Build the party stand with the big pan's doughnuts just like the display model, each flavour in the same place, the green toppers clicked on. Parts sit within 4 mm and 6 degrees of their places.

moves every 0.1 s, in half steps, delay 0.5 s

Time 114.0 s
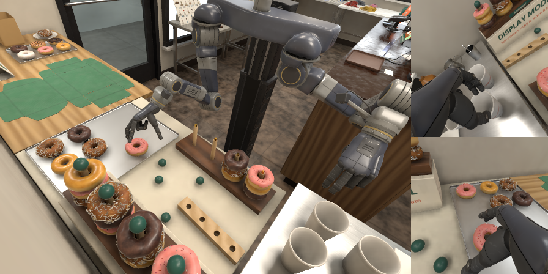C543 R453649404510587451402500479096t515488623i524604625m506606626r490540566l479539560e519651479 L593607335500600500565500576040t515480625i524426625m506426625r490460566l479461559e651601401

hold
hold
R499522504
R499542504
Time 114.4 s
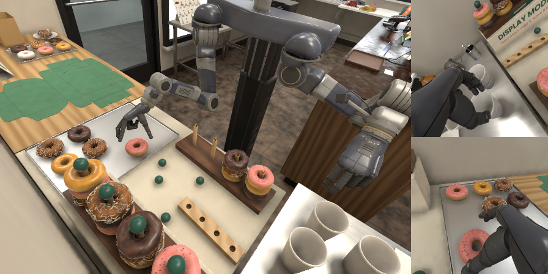C543 R444652407510587451402500479096t515488623i524604625m506606626r490540566l479539560e517651478 L593607335500600500565500576040t515480625i524426625m506426625r490460566l479461559e651601401

R501550504
R501544504
R499532504
R499518502
R499508502
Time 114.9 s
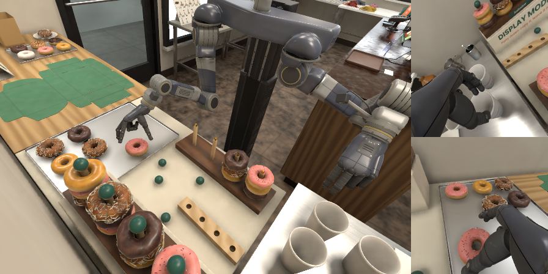C543 R444655407510587451402500479096t515488623i524604625m506606626r490540566l479539560e517652480 L593607334500600500565500576040t515480625i524426625m506426625r490460566l479461559e651601401

R501502503
hold
hold
R499500502t500504501i500496500m500497499
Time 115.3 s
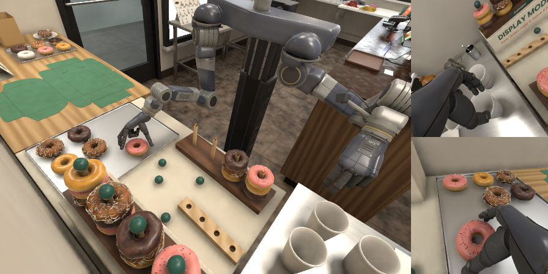C543 R444663407510587451402500479096t515488623i524604625m506606626r490540566l479539560e516654487 L593607335500600500565500576040t515480625i524426625m506426625r490460566l479461559e651601401

R499502502i500495500m500496499
Rt500504501i500497500m500495500
Rt500507500i500506498m500494500
Rt500502500m500494500
Rm500495500
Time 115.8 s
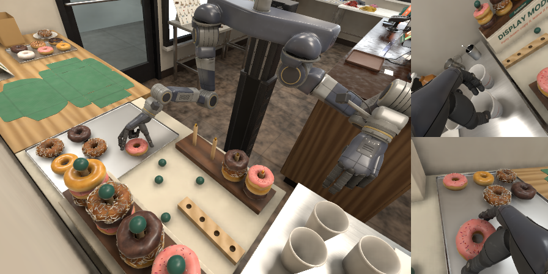C543 R444664407510587451402500479096t515488623i524604625m506606626r490540566l479539560e516654488 L593607335500600500565500576040t515480625i524426625m506426625r490460566l479461559e651601401

Rt500502500i500504499m500499500
Rt500508502i500501500m500498501r500500499l500500499
Rt500510501i500499500m500497500r500500497l501500497
Rt500508501m500495500
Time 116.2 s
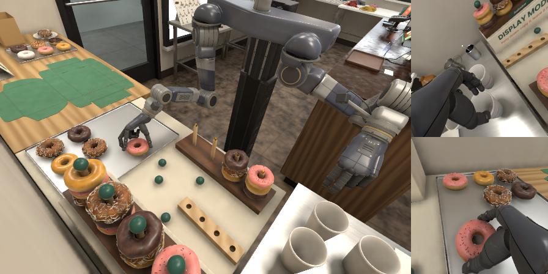C543 R444665407510587451402499479089t515495624i523599626m506598625r490540566l479539560e516654488 L593607335500600500565500576040t515480625i524426625m506426625r490460566l479461559e651601401

Rm500494500r500500497l501500497
R499494502i500499500m500493500r500500497l500500497
R501472503r500500497e508494475
R508448502r500500497l500501498e512490462
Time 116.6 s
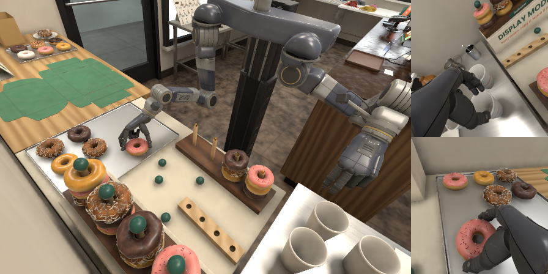C543 R444665407510587451402499479088t515496625i523602626m506597625r490540566l479539559e516654488 L593607335500600500565500576040t515480625i524426625m506426625r490460566l479461559e651601401

R535430496
R561424492
R583430491t499506500m500494500r500501498l500501499
R594440488
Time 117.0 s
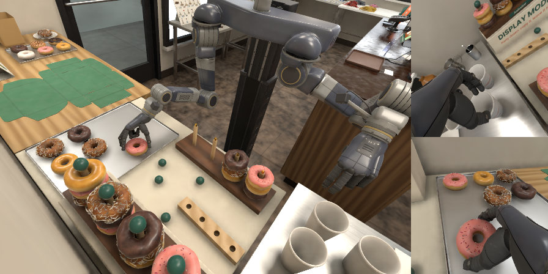C543 R444664407510587451402500479085t515498625i523599626m506597625r490540562l479539555e516654488 L593607335500600500565500576040t515480625i524426625m506426625r490460566l479461559e651601401

R599446488
R601450486t500506501i500498501m501493500r499501499l500501499
R601452486
R603452487e544480481
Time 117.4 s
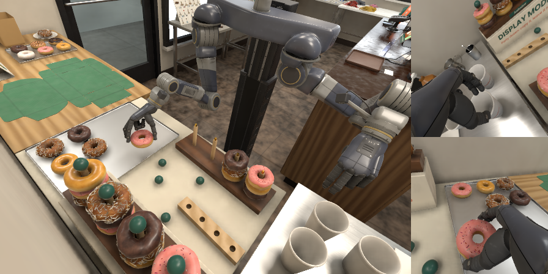C543 R451651406510587451402499479084t515499625i523599626m506596625r490540559l479540554e519652482 L593607334500600500565500576040t515480625i524426625m506426625r490460566l479461559e651601401

R602454489e548478480
R604458489
R606462490
R606468490
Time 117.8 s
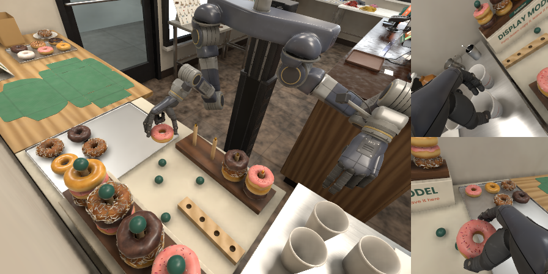C543 R475638402510587451402499480082t515499624i523598626m506595625r490541558l478541552e524651480 L593607335500600500565500576040t515480625i524426625m506426625r490460566l479461559e651601401

R602480491
R591492491
R569500495
R544504500t501506500m499495500r500501500
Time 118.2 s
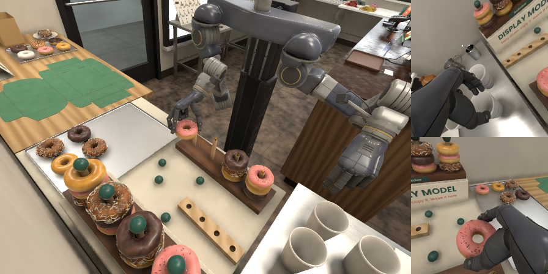C543 R498628400510587451402499480081t515500625i523597627m507594625r490542557l478542552e534647477 L593607335500600500565500576040t515480625i524426625m506426625r490460566l479461559e651601400

R520504502
hold
hold
R499498502
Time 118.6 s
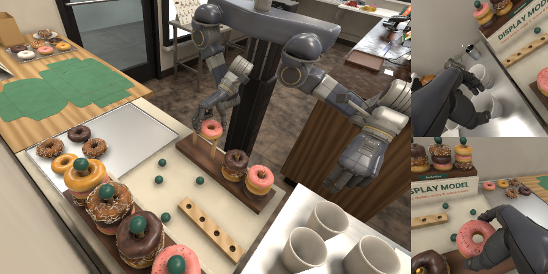C543 R519625397510587451402499480080t515500625i523597627m507594625r490542557l478542552e541643477 L593607335500600500565500576040t515480625i524426625m506426625r490460566l479461559e651601400

R499502502
R499520502
R499540502
R501560504
R501572504
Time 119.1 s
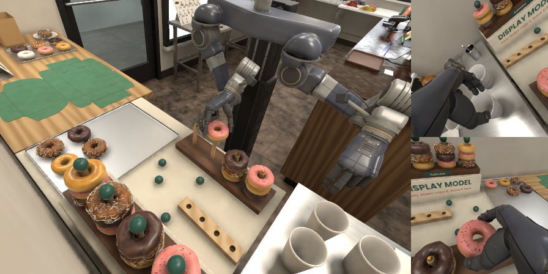C543 R523626397510587451402500479079t516501624i523597627m506594625r490542557l478542552e542643478 L593607335500600500565500576040t515480625i524426625m506426625r490460566l479461559e651601400

R499576504
R499576502
R499570502e453520527
R499562504e452516520
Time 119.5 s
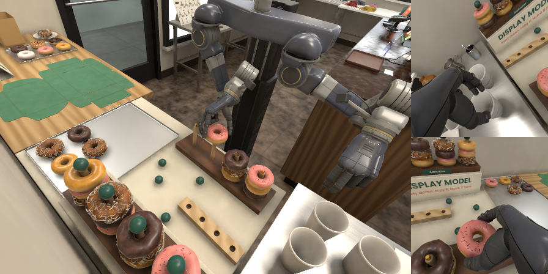C543 R523629397510587451402500479079t516502624i523597627m506594625r490542557l478542552e540645480 L593607334500600500565500576040t515480625i524426625m506426625r490460566l479461559e651601400

R499548504e466510514
R499532504t499504501m501494500
R501514503
R501502503
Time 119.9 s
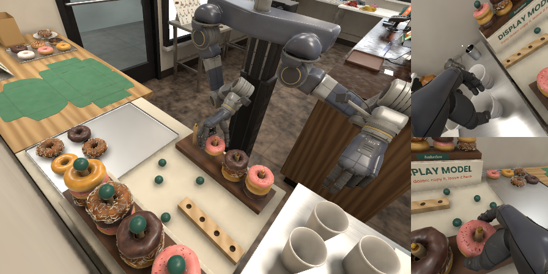C543 R523647397510587451402500479079t516502624i523597627m506594625r490542557l478542552e531651489 L593607335500600500565500576040t515480625i524426625m506426625r490460566l479461559e651601400

hold
hold
hold
R499500504t500504500m500497500
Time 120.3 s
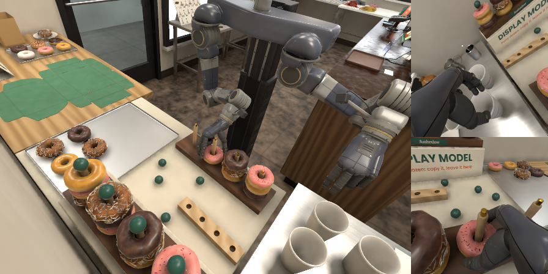C543 R522658397510587451402500479079t516502625i523597627m506593625r490542557l478542552e523654493 L593607335500600500565500576040t515480625i524426625m506426625r490460566l479461559e651601400

R499502504t500501500m500499500
Rt500499500i500501500m500501500
Rt500498500i500502499m500502500
Rt500497500m500503500
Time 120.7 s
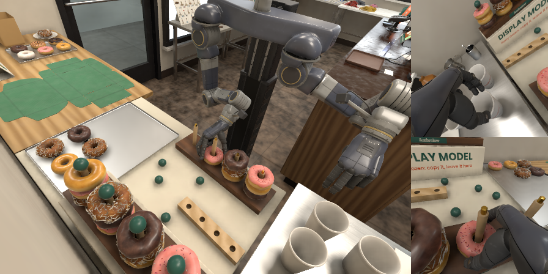C543 R523659397510587451402500479079t515501625i523597627m506592626r490542557l478542552e523654493 L593607335500600500565500576040t515480625i524426625m506426625r490460566l479461559e651601400

R499496502t500496500m500504500
R499478502t500491499i501507498m500511500r500498503l500499502
R501454503t500492499i501511497m500510500r500497504l501497503
R507436504t500494498i501509497r500499506l500499503
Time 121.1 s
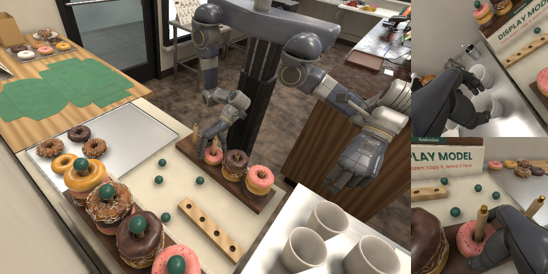C543 R523659397510587451402500479079t515501625i523597627m506593626r490542557l478542552e523654493 L593607335500600500565500576040t515480625i524426625m506426625r490460566l479461559e651601400

R509426505t500497499r500500505l500500502
R497416510l500500502
R478414516r500500502
R445430522l500500502
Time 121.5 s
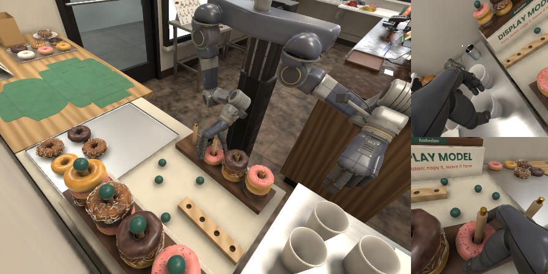C543 R522657397510587451402500479089t515494625i523596627m506600626r490542558l478541552e523654492 L593607335500600500565500576040t515480625i524426625m506426625r490460566l479461559e651601400

R414450525r500500501
R398470524l501500502
R394484523
R392494522e480504491
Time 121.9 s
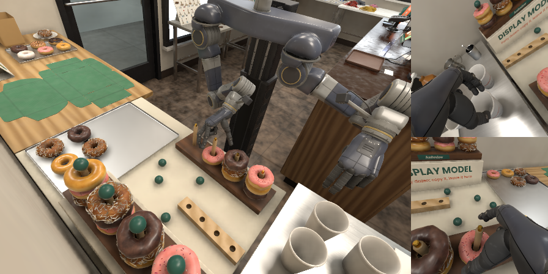C543 R523641398510587451402500479096t515488623i524601626m507606626r490540565l478540556e530650485 L593607335500600500565500576040t515480625i524426625m506426625r490460566l479461559e651601400

R392500522e480502489
R393504520
R393508520500502500500
R393512520
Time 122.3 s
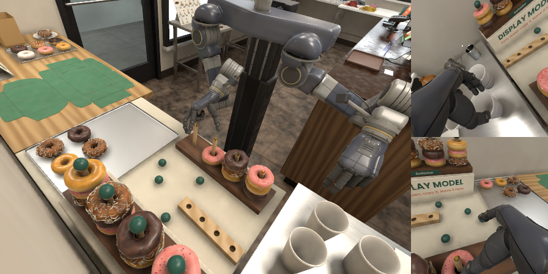C543 R507630402510587451402500479096t515488623i524601626m507606626r490540566l478540558e530649480 L593607335500600500565500576040t515480625i524426625m506426625r490460566l479461559e651601400

R393512520
R393514520
R393516518
R393518518
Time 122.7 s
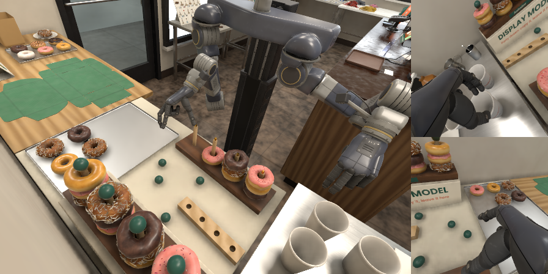C543 R483630406511587451402500479096t515488623i524601626m507606626r490540566l479539559e525649477 L593607335500600500565500576040t515480625i524426625m506426625r490460566l479461559e651601400

R393520518
R393520518
R393522518e457478465
R396522517e452476466
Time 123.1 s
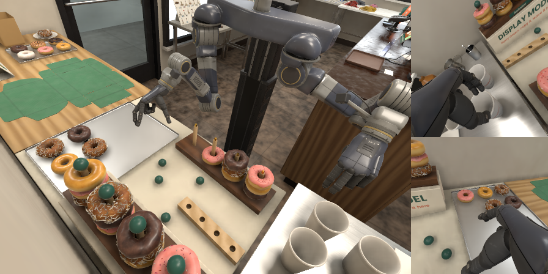C543 R463632409511587452402500479096t515488623i524601626m507606626r490540566l479539559e518649472 L593607335500600500565500576040t515480625i524426625m506426625r490460566l479461559e651601400

R396524515e447478470
R396526517
R396526517498500499500
R396528515
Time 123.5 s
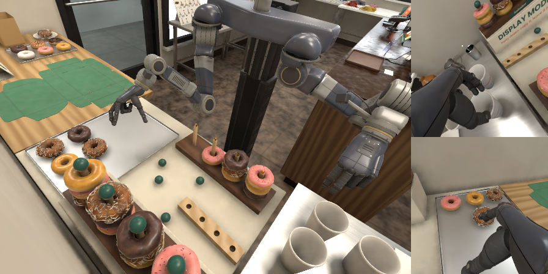C543 R436637413511587452402500479096t515488623i524601626m507606626r490540566l479539559e509646465 L593607335500600500565500576040t515480625i524426625m506426625r490460566l479461559e651601401

R397528513
R403528513
R416526513
R438522510
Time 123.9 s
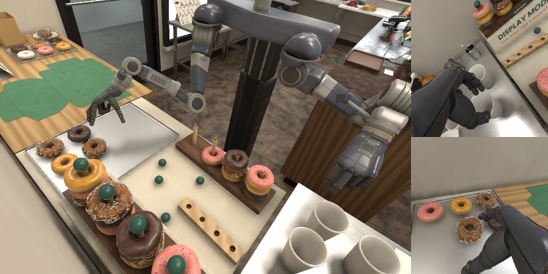C543 R416641416510587452402500479096t515488623i524601626m507606626r490540566l479539559e497641458 L593607335500600500565500576040t515480625i524426625m506426625r490460566l479461559e651602401

R462514507
R482506503
R496502501
hold
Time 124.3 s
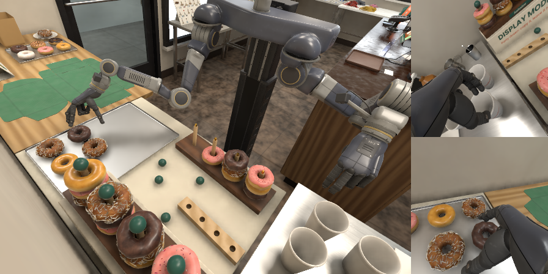C543 R391648420511586451402501479096t515488623i524601626m507606626r490540566l479539559e482634456 L593607335500600500565500576040t515480625i524426625m506426625r490460566l479461559e651602401

hold
hold
hold
R501500503
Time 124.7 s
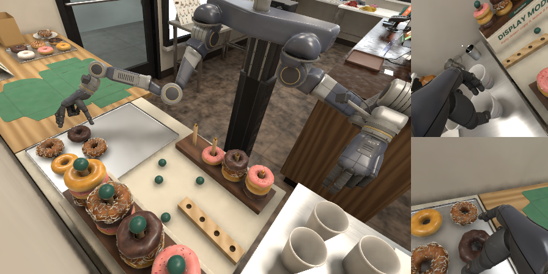C543 R381652421511586451402501479096t515488623i524601626m507606626r490540566l479539559e474631457 L593607335500600500565500576040t515480625i524426625m506426625r490460566l479461559e651602401

hold
R502500501
hold
hold
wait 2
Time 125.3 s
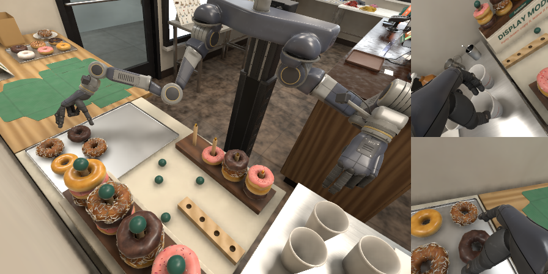C543 R381652421511587451402500479096t515488623i524601626m507606626r490540566l479539559e475631457 L593607335500600500565500576040t515480625i524426625m506426625r490460566l479461559e651602401

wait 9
Ri500504499
hold
hold
hold
Ri500501500
hold
hold
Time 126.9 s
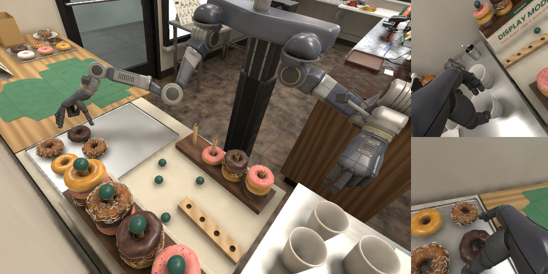C543 R381652421511587451402500479096t515488623i524602625m507606626r490540566l479539559e475631457 L593607335500600500565500576040t515480625i524426625m506426625r490460566l479461559e651602401

R500522506
R498542508499500502500
R498550506
R499544502e509508505
R501532503
R502518501
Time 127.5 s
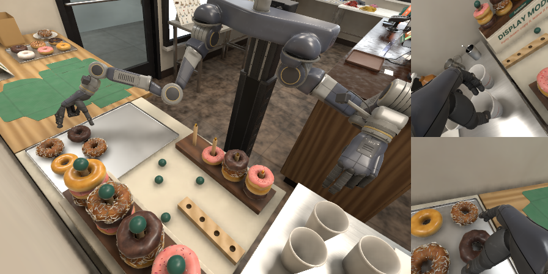C543 R381652421511587451402500479096t515488623i524605625m507606626r490540566l479539559e475631457 L593607335500600500565500576040t515480625i524426625m506426625r490460566l479461559e651602401

R499508502
hold
hold
hold
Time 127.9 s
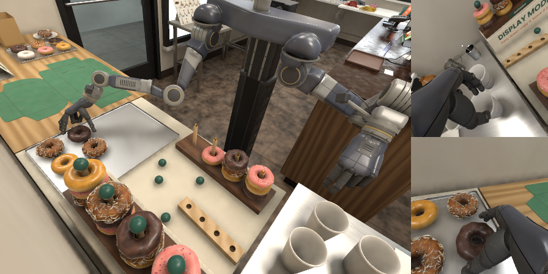C543 R381663421510587451402500479096t515488623i524604625m507606626r490540566l479539559e477634459 L593607335500600500565500576040t515480625i524426625m506426625r490460566l479461559e651601401

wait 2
R501500503t500510502i500495501m500495500
R501502503i500495501
Rt500508501i500497500
Rt500499500i500506498m500496500
Rt500499500m500496500
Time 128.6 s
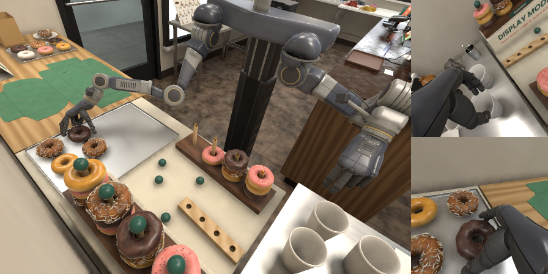C543 R381664421510587451402500479096t515488623i524604625m507606626r490540566l479539559e477634460 L593607335500600500565500576040t515480625i524426625m506426625r490460566l479461559e651601401

Rm500496499
Rm500496500
Rt500501500m500499500
Rt500506501i500501499m500498500r500500499
Rt500509502i501500500m500497500r500500497l500500497
Ri500501500
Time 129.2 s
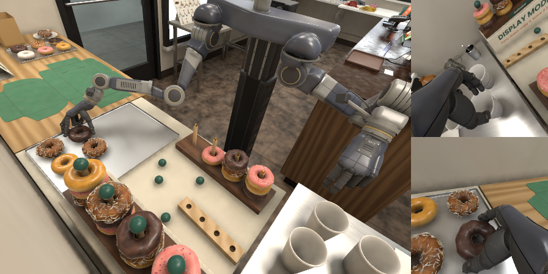C543 R381665421510587451402499479090t515494624i523600626m506599626r490540566l479539559e477635460 L593607335500600500565500576040t515480625i524426625m506426625r490460566l479461559e651601401

R499496502t500507501i500501500m500496500r500500497
R501476503r500500497l501501498
R506454502t499504500m500495500l501501498
R530438497r500500497l500501498
R557434493
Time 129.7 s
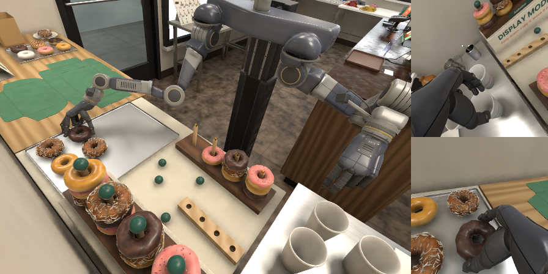C543 R381665421510587451402500479087t515496625i523599626m506597625r490540565l479539558e477635460 L593607335500600500565500576040t515480625i524426625m506426625r490460566l479461559e651601401

R580444488t500504501m500495501r500501498l500501498
R593456486t500505501i500499500
R599466486m500495500r500501499e567524501
R599472486r500501499e568522505
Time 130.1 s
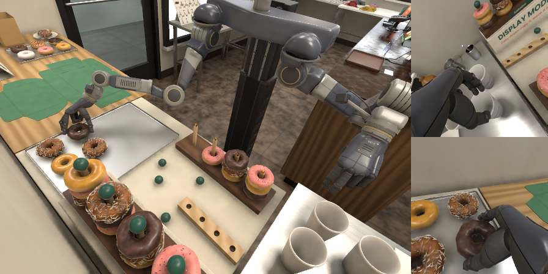C543 R381661421510587451402500480086t515498625i523600626m506598625r490540562l479540555e477634459 L593607335500600500565500576040t515480625i524426625m506426625r490460566l479461559e651601401

R602476484501500498500
R602476484r500501499
R602476484
R602478484
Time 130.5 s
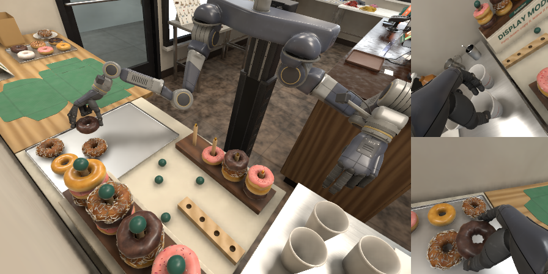C543 R397648419509587451402499480085t515498625i523599626m506597626r490541559l479541553e487637457 L593607335500600500565500576040t515480625i524426625m506426625r490460566l479461559e651601401

R602478484
R602478484
R602478484
R602478484
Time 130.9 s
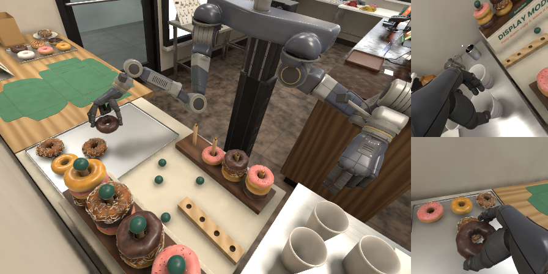C543 R419642415509587451402499480084t515498625i523599626m506596625r490542558l479542552e502643461 L593607335500600500565500576040t515480625i524426625m506426625r490460566l479461559e651601401

R602478484e538504520
R602478484e537502516
R602478484e534500513
R602478484
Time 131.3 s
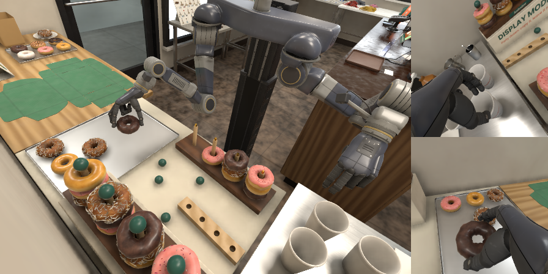C543 R441637411509587451402499480084t515499625i523599626m506596625r490542557l479542552e513647468 L593607335500600500565500576040t515480625i524426625m506426625r490460566l479461559e651601401

R602478484
R602480484
R602482484
R604482485
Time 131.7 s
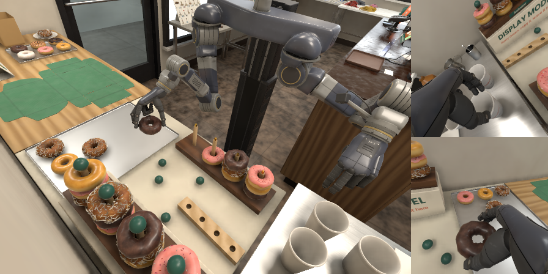C543 R463633407509586451402499480083t515499625i523599626m506595625r490542557l479542552e520649473 L593607335500600500565500576040t515480625i524426625m506426625r490460566l479461559e651601401

R603484487
R601488486
R595494486
R583498489500500500500
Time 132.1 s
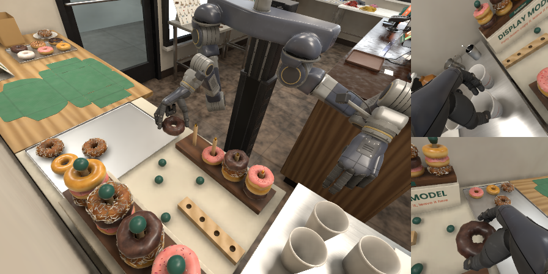C543 R486628403510587451402500480083t515499625i523599626m506595625r490542557l479542552e527648475 L593607335500600500565500576040t515480625i524426625m506426625r490460566l479461559e651601401

R559502494
R537506497e517496506
R519504500
hold
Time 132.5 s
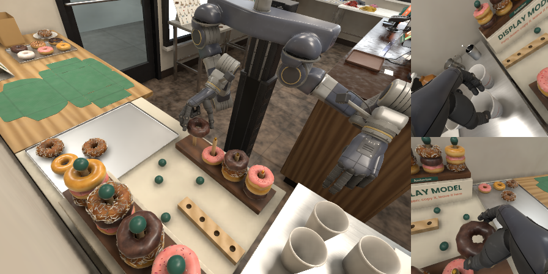C543 R508625399510587451402500480083t515499625i523599626m506595625r490542557l479542552e534645475 L593607335500600500565500576040t515480625i524426625m506426625r490460566l479461559e651601401

hold
hold
hold
hold
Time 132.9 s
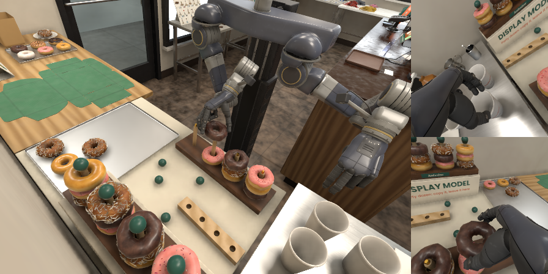C543 R522626397509587451402499480083t515499625i523599626m506595625r490542557l479542552e538644476 L593607335500600500565500576040t515480625i524426625m506426625r490460566l479461559e651601400

R499498504
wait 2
R497520501
R497544501
R499562502
R499572504
R499572504
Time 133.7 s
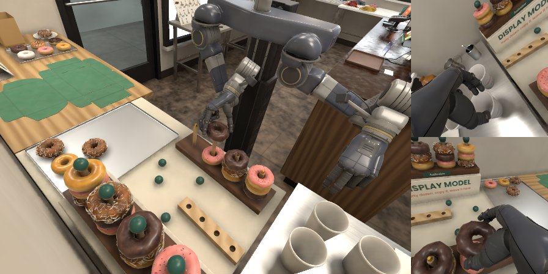C543 R523626397510587451402500480082t515499625i523599626m506595625r490542557l479542552e539644476 L593607335500600500565500576040t515480625i524426625m506426625r490460566l479461559e651601400

R501566504
R501550503
R499532502
R499514504
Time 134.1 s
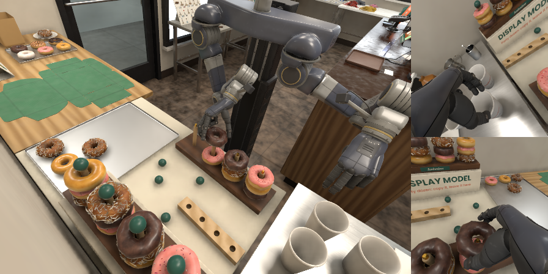C543 R522634397510587451402500480082t515500625i523599626m506595625r490542557l479542552e535647481 L593607335500600500565500576040t515480625i524426625m506426625r490460566l479461559e651601400

R499504504
hold
hold
R501500503t500502500m500498500
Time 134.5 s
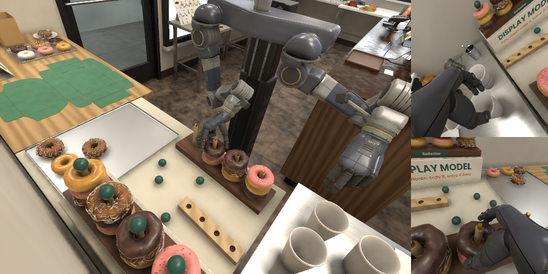C543 R522649397510587451402500480082t515500625i523599626m506595625r490542557l479542552e527652488 L593607335500600500565500576040t515480625i524426625m506426625r490460566l479461559e651601400

Rt499500500m500501500
Rt500498500i500502500m500502500
Rt500497500i500503499m500503500
R499500502t500496500i500503499m500504500
R499496502t500493499i500503499m500509500r500500502l500499502
R499478502t500493498i500503499l500498504
R499454504i500503499r500497504l500500503
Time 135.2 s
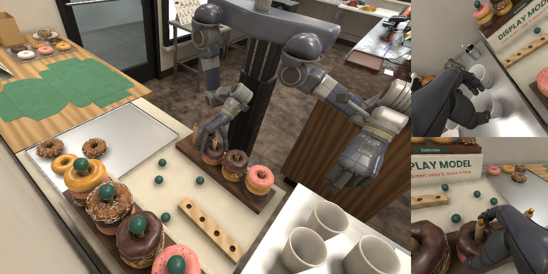C543 R523651397510587451402500480085t515498625i523600626m506597625r490542557l479542552e526652489 L593607335500600500565500576040t515480625i524426625m506426625r490460566l479461559e651601400

R494434506t500497499r500497504l500500503
R482424511t501498500
R454428519i500501500r500500502l500500502e522482469
R424440526r500500502e510488476
R403462528l500500501
